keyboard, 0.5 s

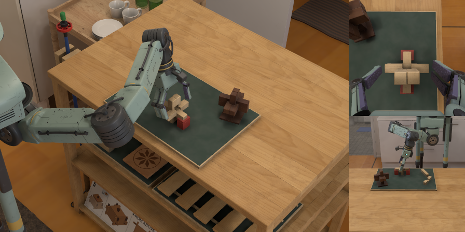R 21 1307 1376, 26 94 -23, -67 1 -74, 111. Base. Camera 1380, 1 70 71, 100 -1 0

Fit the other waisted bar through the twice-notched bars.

> a9 r40 w33 e4
